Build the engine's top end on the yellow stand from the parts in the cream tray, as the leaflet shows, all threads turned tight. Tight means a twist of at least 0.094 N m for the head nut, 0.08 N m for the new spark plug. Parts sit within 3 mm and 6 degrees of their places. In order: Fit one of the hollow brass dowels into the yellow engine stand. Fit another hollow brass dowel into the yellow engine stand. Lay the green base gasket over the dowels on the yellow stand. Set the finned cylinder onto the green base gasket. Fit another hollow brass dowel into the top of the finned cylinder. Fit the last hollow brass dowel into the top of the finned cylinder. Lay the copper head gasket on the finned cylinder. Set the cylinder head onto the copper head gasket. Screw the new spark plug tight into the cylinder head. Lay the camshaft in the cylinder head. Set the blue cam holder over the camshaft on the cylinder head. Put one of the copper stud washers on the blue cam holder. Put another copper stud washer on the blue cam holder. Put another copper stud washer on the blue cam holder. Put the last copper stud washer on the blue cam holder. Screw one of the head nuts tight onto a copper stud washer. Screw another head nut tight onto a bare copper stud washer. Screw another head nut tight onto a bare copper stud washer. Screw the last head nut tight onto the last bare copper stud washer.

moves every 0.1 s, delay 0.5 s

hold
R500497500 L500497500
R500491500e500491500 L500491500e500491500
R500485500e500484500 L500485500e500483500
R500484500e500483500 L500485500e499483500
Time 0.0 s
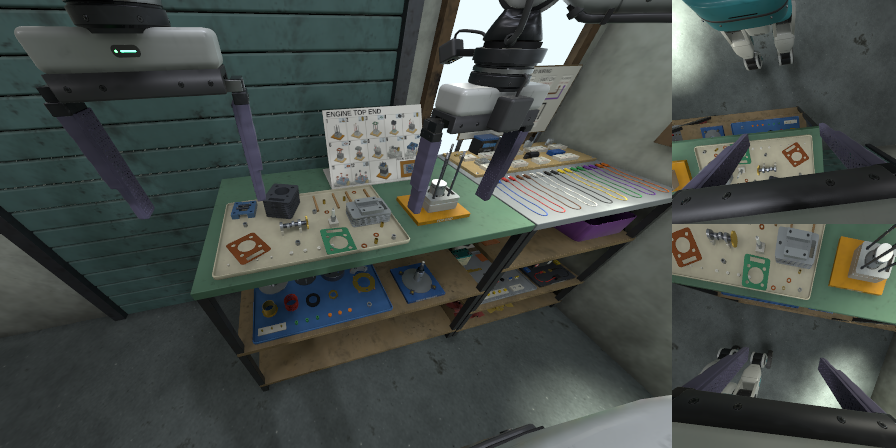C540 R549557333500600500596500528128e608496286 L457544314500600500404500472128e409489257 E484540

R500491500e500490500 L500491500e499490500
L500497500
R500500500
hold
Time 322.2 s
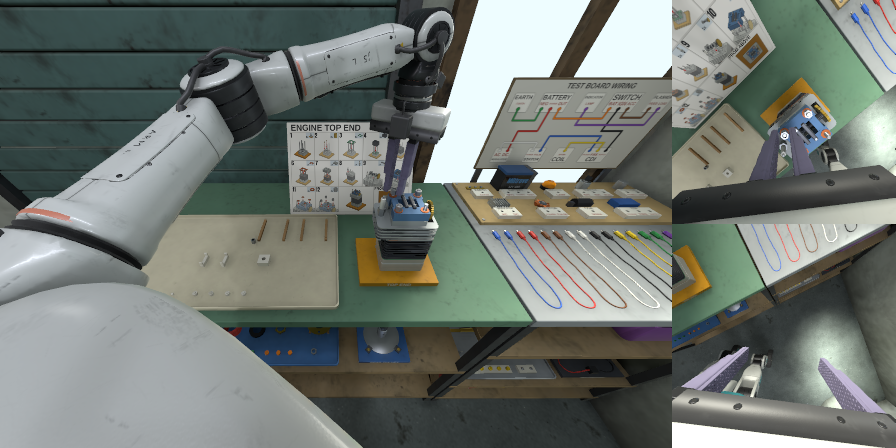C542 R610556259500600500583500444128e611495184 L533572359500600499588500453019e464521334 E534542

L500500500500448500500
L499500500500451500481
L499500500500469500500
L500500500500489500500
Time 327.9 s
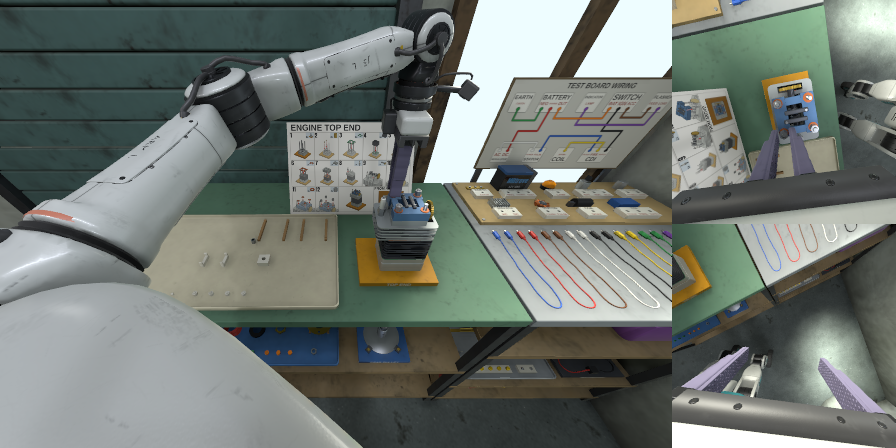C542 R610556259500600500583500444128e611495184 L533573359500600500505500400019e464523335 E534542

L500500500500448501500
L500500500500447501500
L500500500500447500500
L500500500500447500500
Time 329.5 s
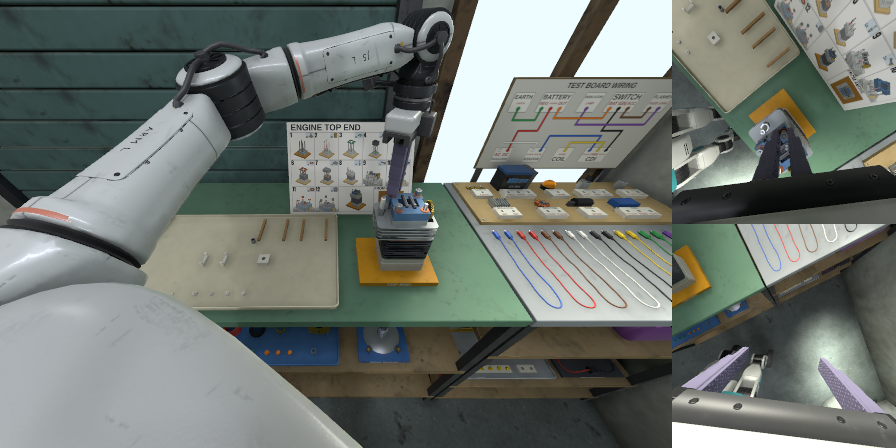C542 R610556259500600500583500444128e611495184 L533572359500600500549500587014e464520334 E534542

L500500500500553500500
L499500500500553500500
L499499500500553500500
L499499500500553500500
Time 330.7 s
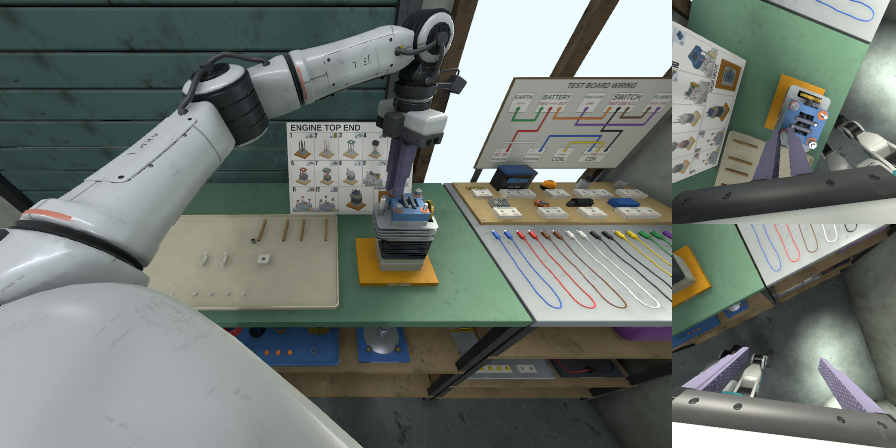C542 R610556259500600500583500444128e611495184 L533573359500600500538500408014e464523335 E534542

L499499500500553500500
L499499500500553500500
L499499500500553500500
L499499500500553500500
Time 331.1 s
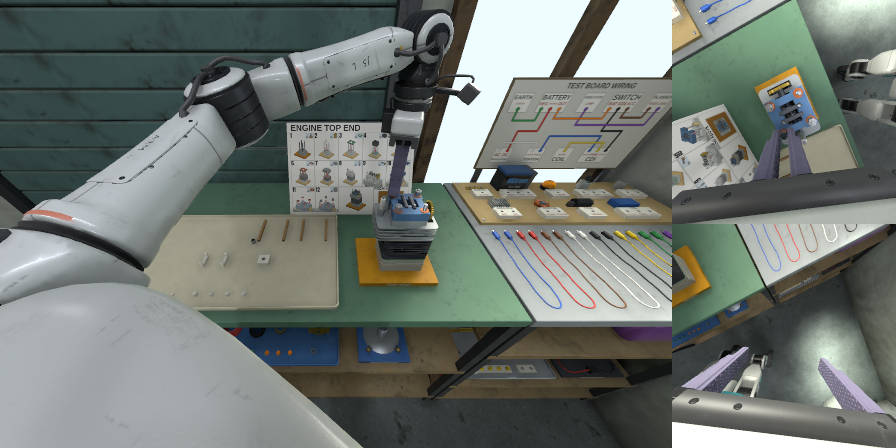C542 R610556259500600500583500444128e611495184 L533573359500600500460500408014e464523335 E534542

L499499501500552500500
L499499500500553500500
L499499500500553500500
L499499500501553500500
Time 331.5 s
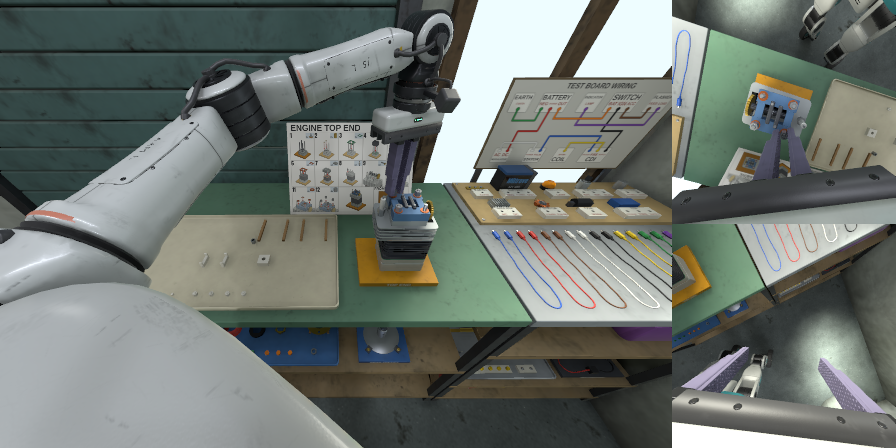C542 R610556259500600500583500444128e611495184 L533573359500600500406500465014e464524335 E534542

L499499500501549500500
L500499500500530500500
L500499501500511500500
hold
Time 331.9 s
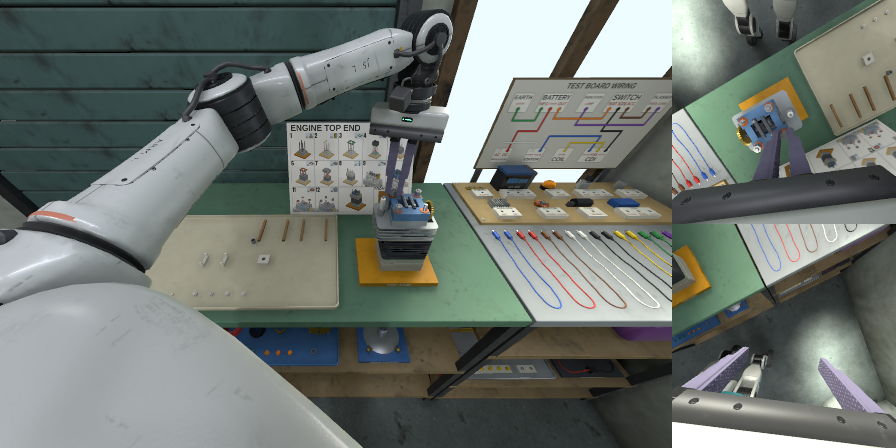C542 R610556259500600500583500444128e611495184 L533573359500600499410501543014e464525335 E534542

hold
L500499501500499500510
L500499501500495500507
L500499501500476500500
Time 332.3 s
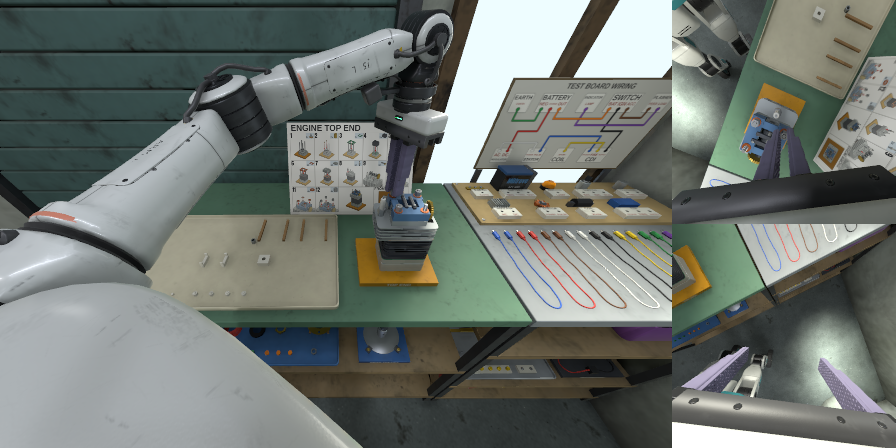C542 R610556259500600500583500444128e611495184 L533573359500600499448501585012e465525335 E534542

L500499501501457500500
L500499501501448501500
L500500499500447501500
L501501499500447500500
L500501500500447500500e498496499
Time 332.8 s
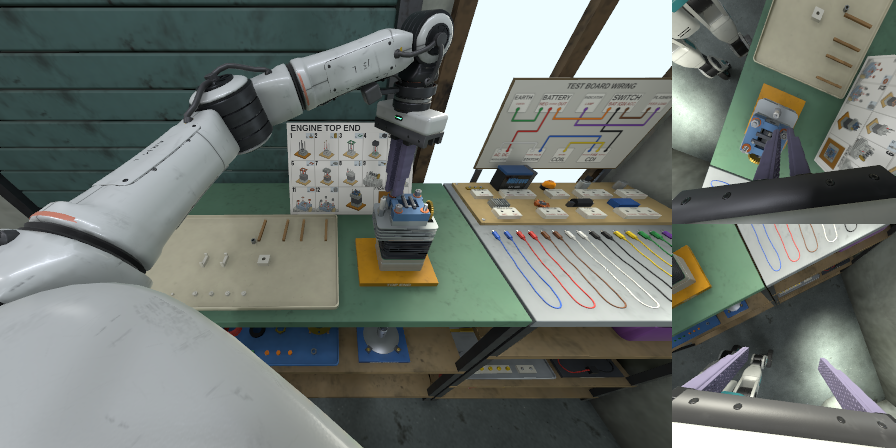C542 R610556259500600500583500444128e611495184 L533573359500600499446501584012e465525335 E534542

L500500500500447500500
L500500500500447500500
L500500500500448500500
L500500500500448500500
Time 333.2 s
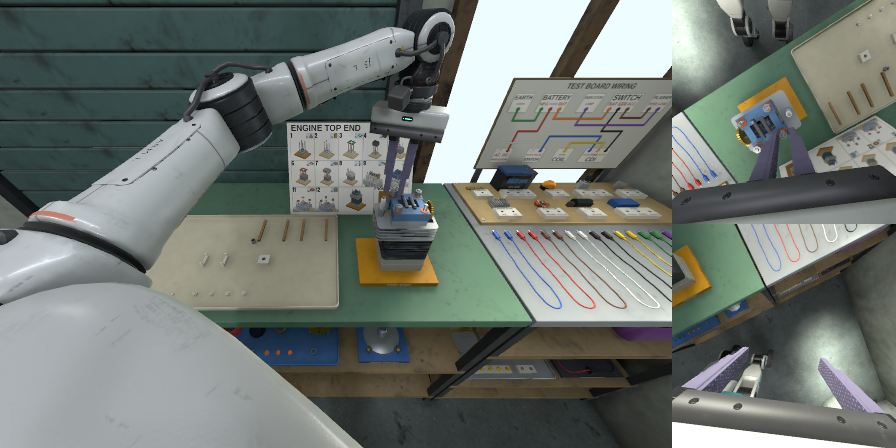C542 R610556259500600500583500444128e611495184 L533573360499600500404499528019e465525335 E534542

L500500500500447500500
L500500500500447500500
L500500500500447500500
L500500500500447500500
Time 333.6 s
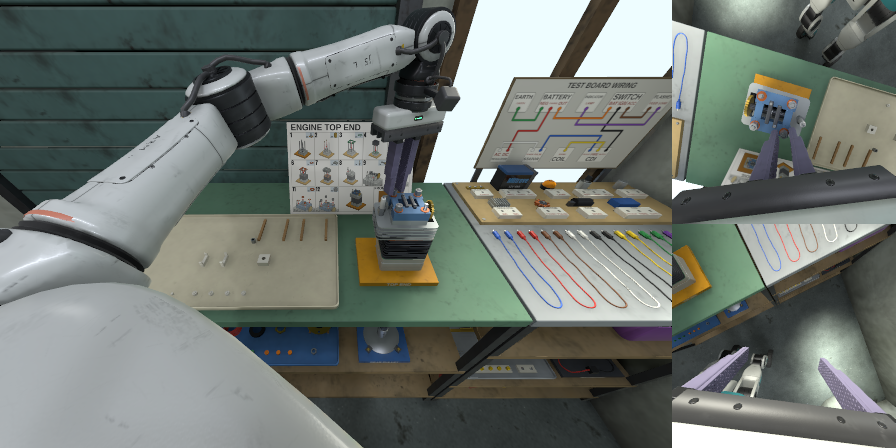C542 R610556259500600500583500444128e611495184 L533572359500600500413499450019e465523335 E534542

L500500500500447500500
L500500500500447500500
L500500500500448501500
L500500500500448501500
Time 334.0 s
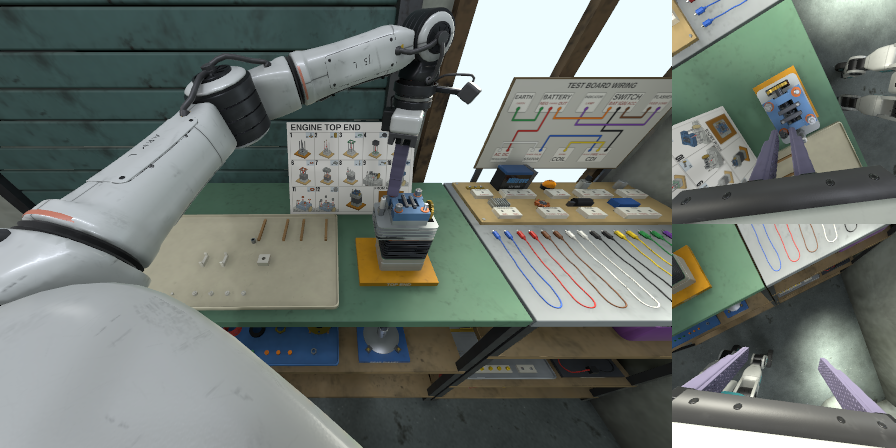C542 R610556259500600500583500444128e611495184 L533572359500600499475499403019e465523335 E534542

L500500500501447500500
L500500500501447500500
L500500500500447500500
L500500500500447500500e500494499
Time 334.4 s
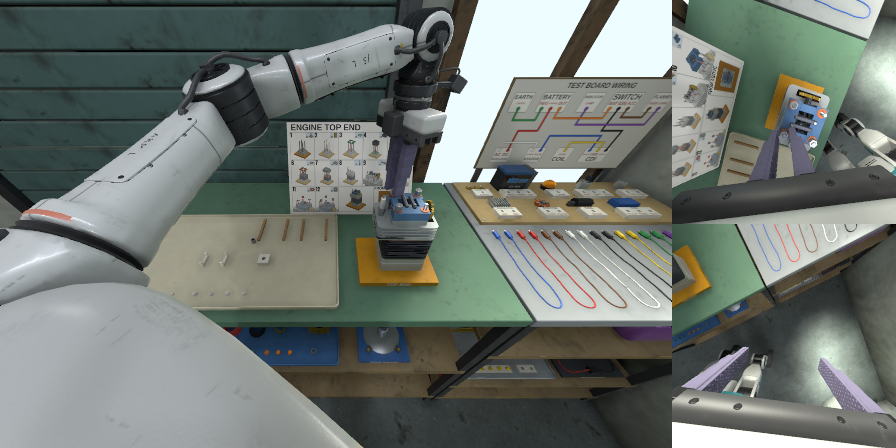C542 R610556259500600500583500444128e611495184 L533572359500600499553499415019e464522335 E534542

L500500500500448500500
L500500500500448500500
L500500500500447500500
L500499500500451500481
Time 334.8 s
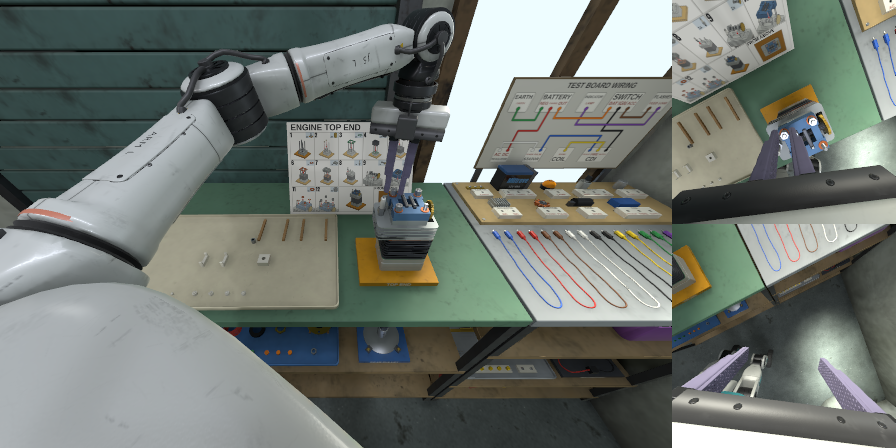C542 R610556259500600500583500444128e611495184 L533572360500600500598500479019e464522335 E534542

L500500500500469500500
L500500500500488500500
hold
L500500500500505500500
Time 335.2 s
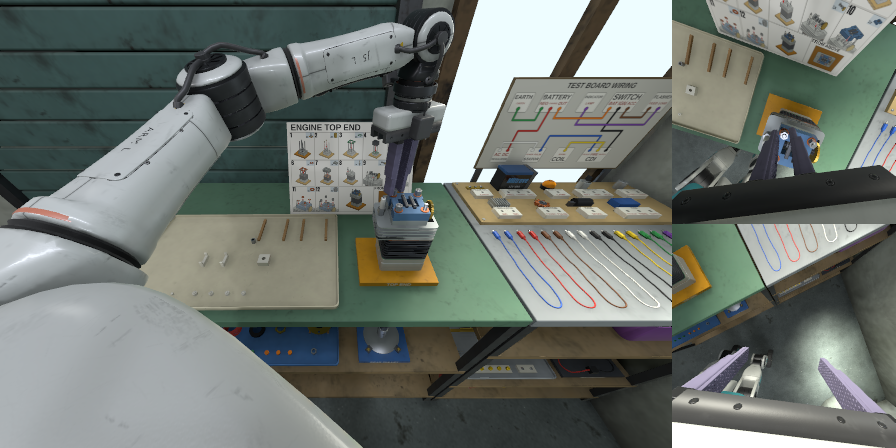C542 R610556259500600500583500444128e611495184 L533573360500600500583500555019e464520334 E534542

L500500500500524500500
L500500500500543500500
L500500500500551500500
L500500500500552500500
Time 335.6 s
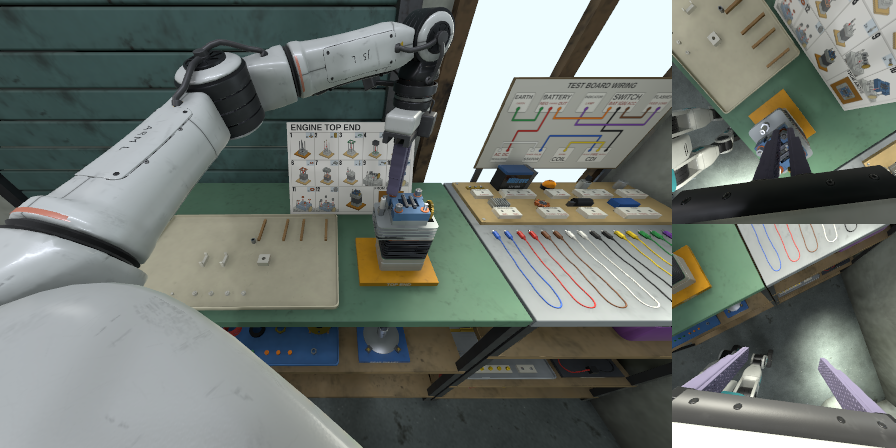C542 R610556259500600500583500444128e611495184 L533572360500600500548500588013e464519334 E534542

L500500500500553500500
L500500500500553500500
L500500500500553500500
L499500499500553500500
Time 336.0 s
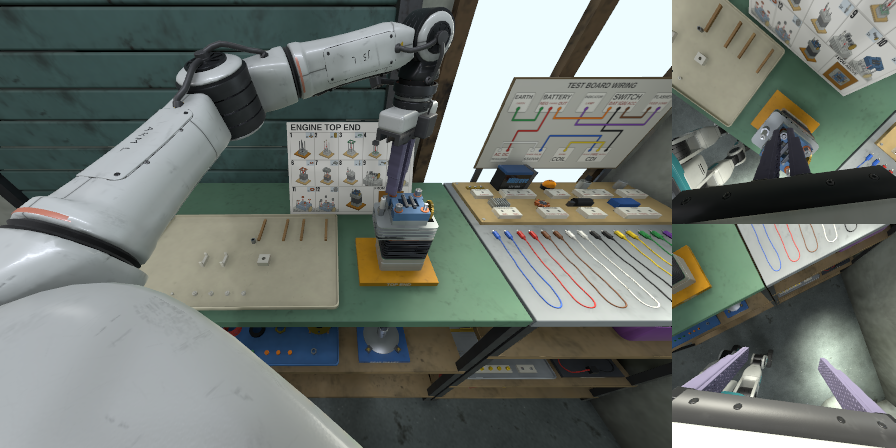C542 R610556259500600500583500444128e611495184 L533572360500600500575500567012e464520334 E534542

L499500500500553500500
L499500500499553500500
L499500500499552500500
L499500500500552500500
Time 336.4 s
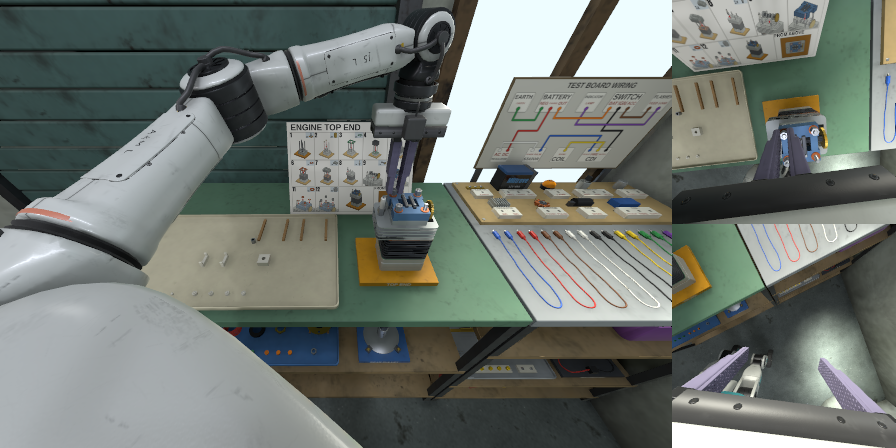C542 R610556259500600500583500444128e611495184 L533572360500600500600500503012e464521334 E534542

L499500500500553500500
L499500500500553500500
L499499500500553500500
L499499500500553500500
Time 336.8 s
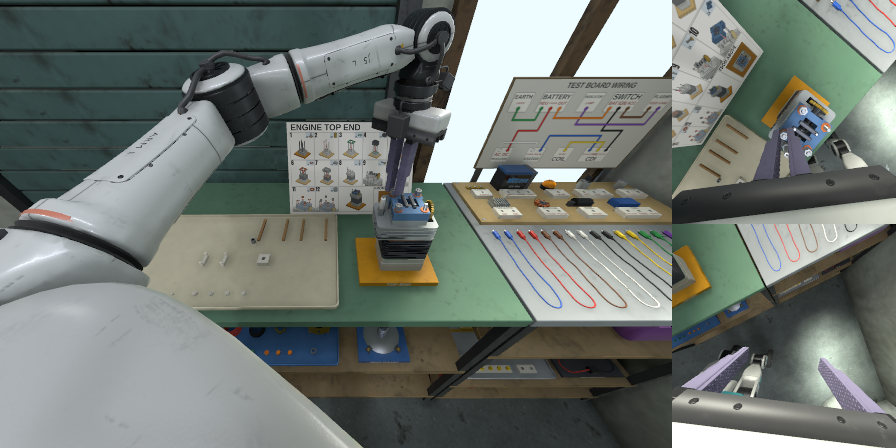C542 R610556259500600500583500444128e611495184 L533572360500600500564500423012e464522335 E534542

L499499500500553500500
L499499500500553500500
L499499501500553500500
L499499501500552500500
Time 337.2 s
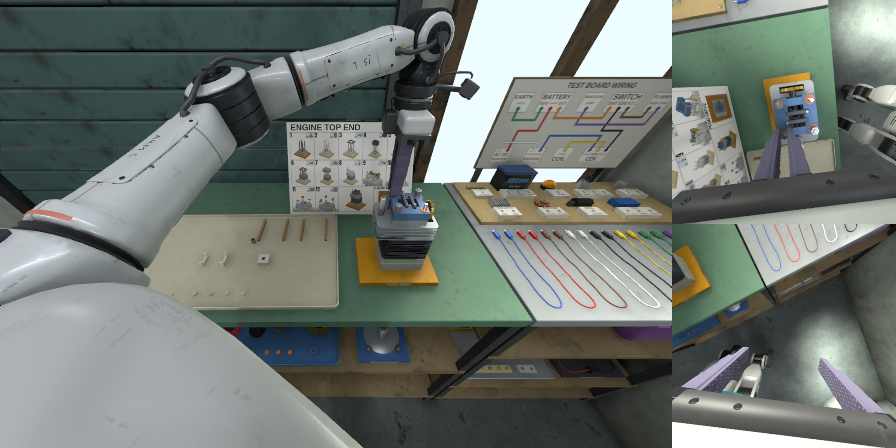C542 R610556259500600500583500444128e611495184 L533573359500600500489500401012e464523335 E534542

L499499501500552500500
L499499501500553500500
L499499501500553500500
L500499501501553500500
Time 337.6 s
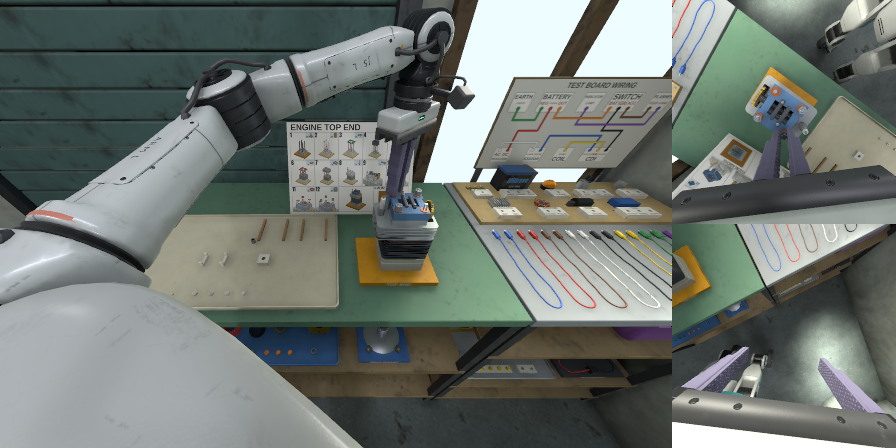C542 R610556259500600500583500444128e611495184 L533573359500600500427500431012e465524335 E534542

L500499501501553500500
L500499501500549500500e499497499
L500499501500530500500
L500499500500511500500
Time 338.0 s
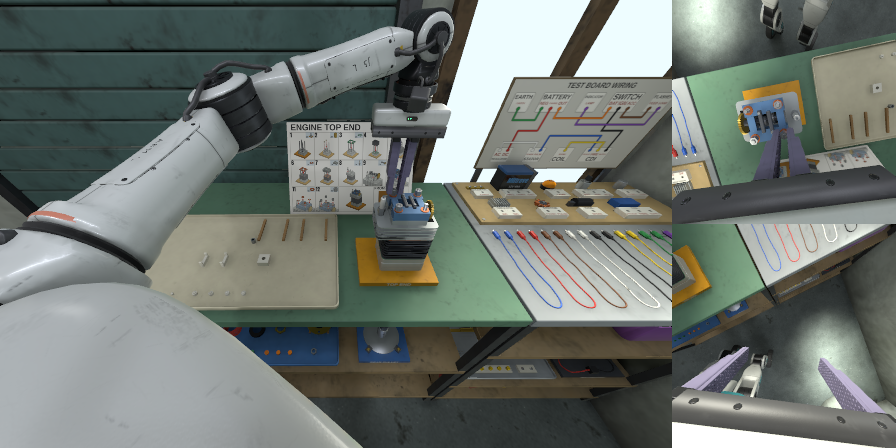C542 R610556259500600500583500444128e611495184 L533573359500600499401500514012e465525335 E534542

hold
hold
hold
hold
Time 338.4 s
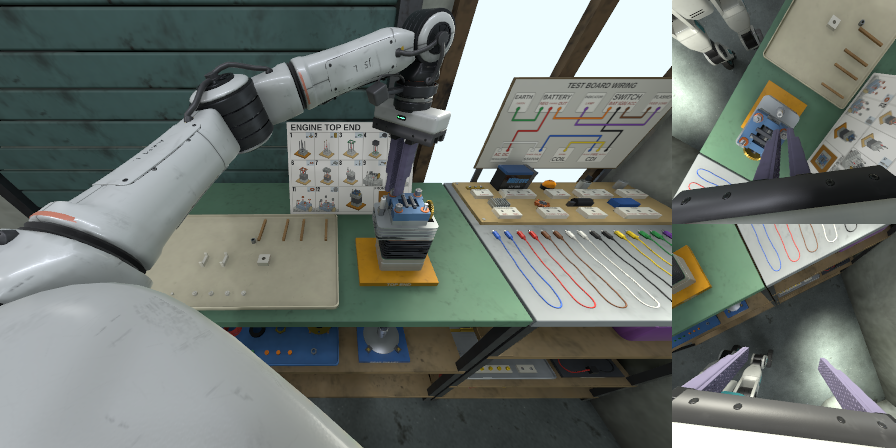C542 R610556259500600500583500444128e611495184 L533573359500600499433500575012e465525335 E534542

hold
L500498500
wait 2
L500498500501499500510
L500498500501495500507
L500498500500477500500
L500498500500458500500
L500500500500449500500
L500501500500447500500
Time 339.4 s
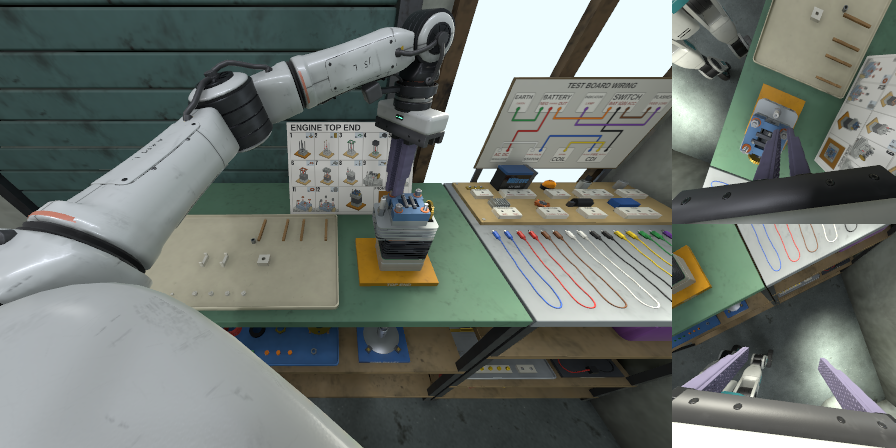C542 R610556259500600500583500444128e611495184 L533573359500600499448501585012e465525335 E534542

L500501500500447501500
L500500500500447501500
L500500500500447500500
L500500500500447500500
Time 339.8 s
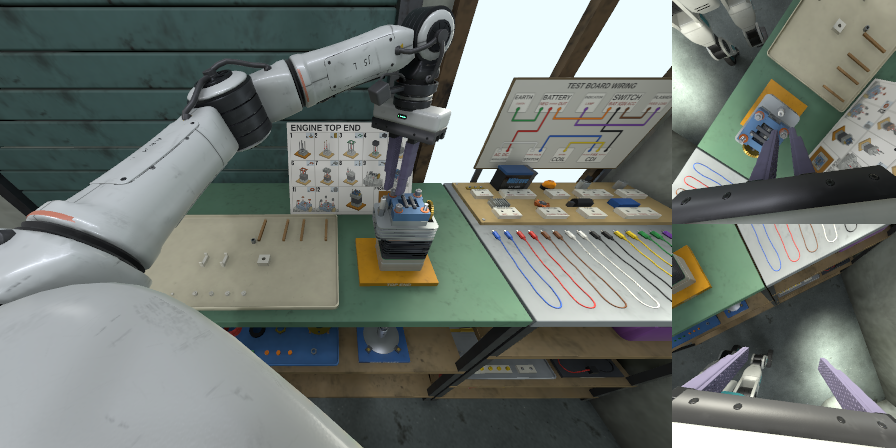C542 R610556259500600500583500444128e611495184 L533572359500600500422500563019e465524335 E534542

L500500500500448500500
L500500500500448500500
L500500500500447500500
L500500500500447500500
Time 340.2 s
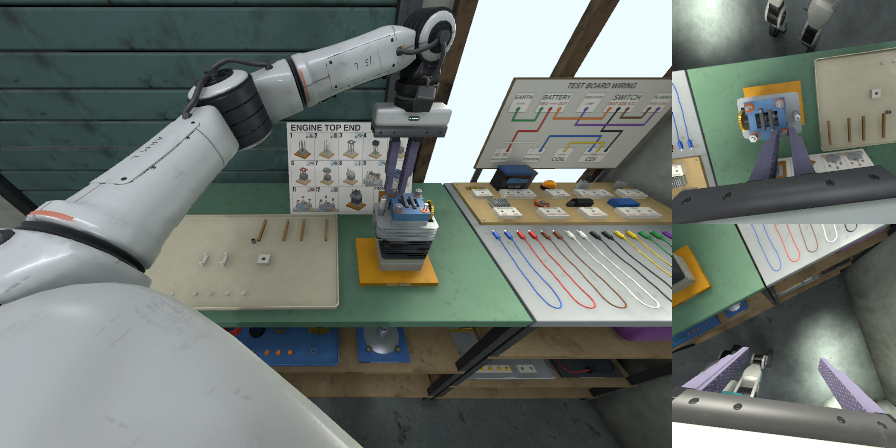C542 R610556259500600500583500444128e611495184 L533572359499600500401499488019e465524335 E534542

L500500500500447500500
L500500500500447500500e497494499
L500500500500447500500
L500500500500448500500
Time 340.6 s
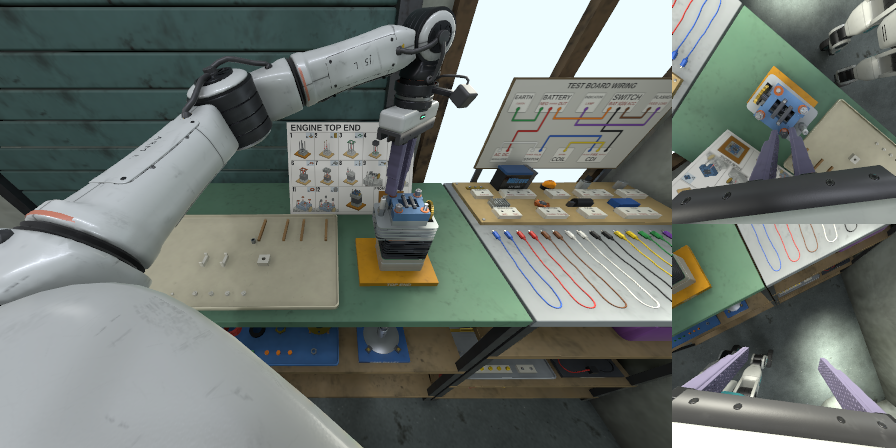C542 R610556259500600500583500444128e611495184 L533572360500600500439499420019e465524335 E534542

L500500500500448500500
L500500500500447501500
L499500500500447501500
L500500500501447500500
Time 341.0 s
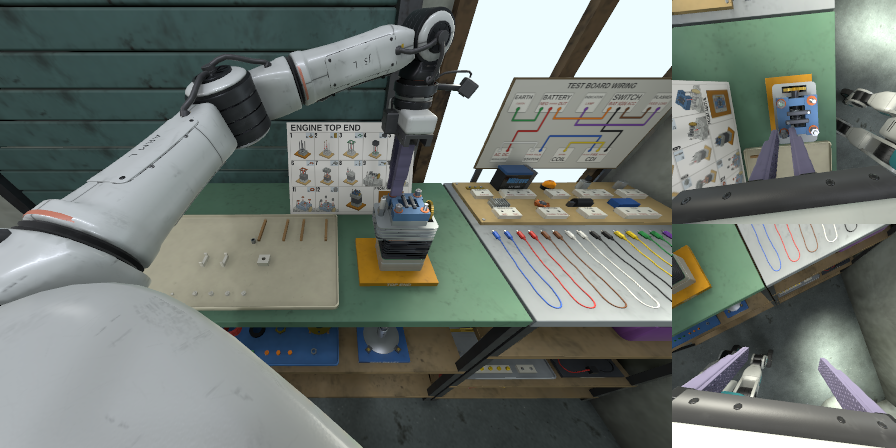C542 R610556259500600500583500444128e611495184 L533572359500600499516499401019e465522335 E534542

L500500500501447500500
L500500500500447500500
L500500500500448500500
L500500500500448500500
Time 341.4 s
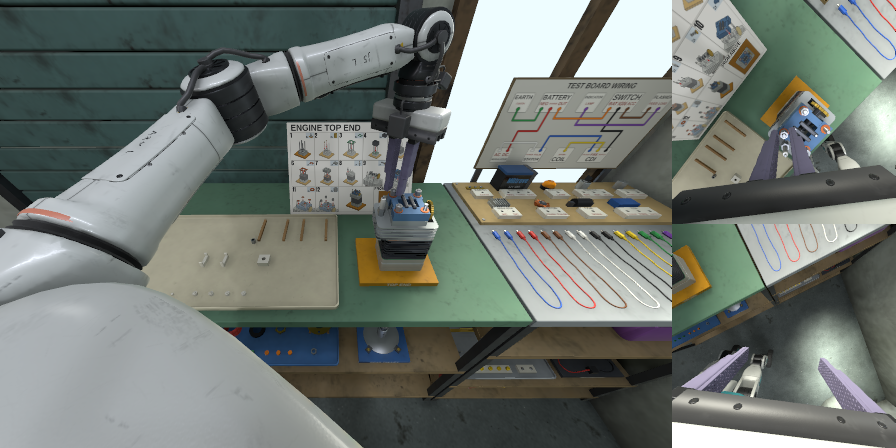C542 R610556259500600500583500444128e611495184 L533572359500600499582500443019e464521334 E534542

L500500500500447500500
L500500500500451500500
L500500500500470500500
L500500500499489500481
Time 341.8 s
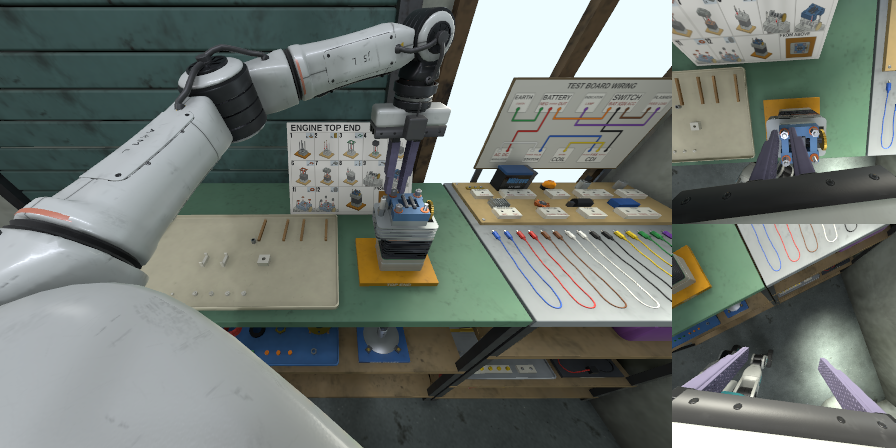C542 R610556259500600500583500444128e611495184 L533572360500600500598500519019e464521334 E534542

hold
L500500499500499500500
L500500499500500500500
L500499500500505500500
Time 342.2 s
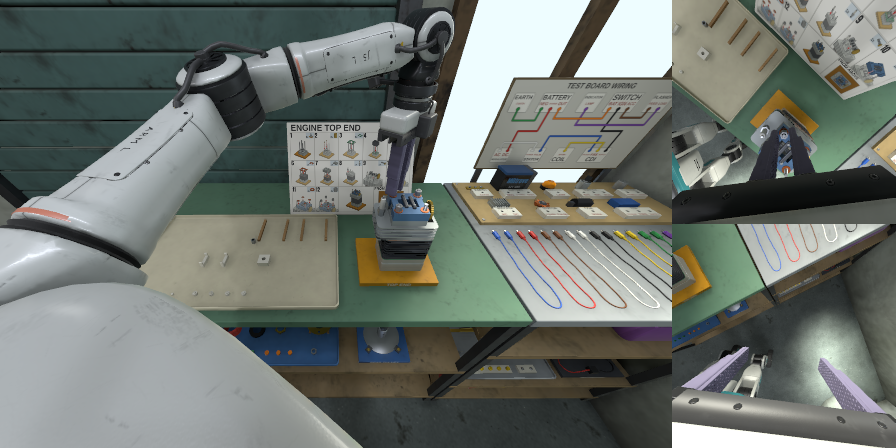C542 R610556259500600500583500444128e611495184 L533572360500600500556500583019e464520334 E534542

L500499500500523500500
L500499500500541500500
L500499500500550500500
L500499500500552500500
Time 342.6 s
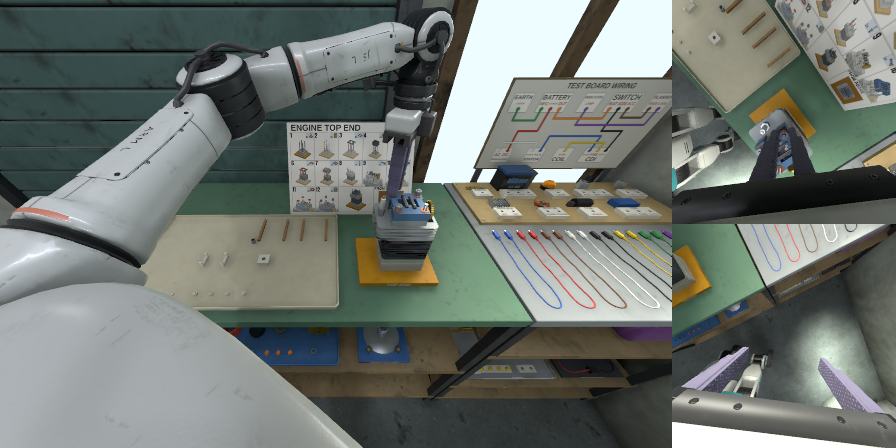C542 R610556259500600500583500444128e611495184 L533572359500600499547500588019e464520334 E534542

L500499500500552500500
L500499500500551500500
L500499500500551499500
L500499500500552499500
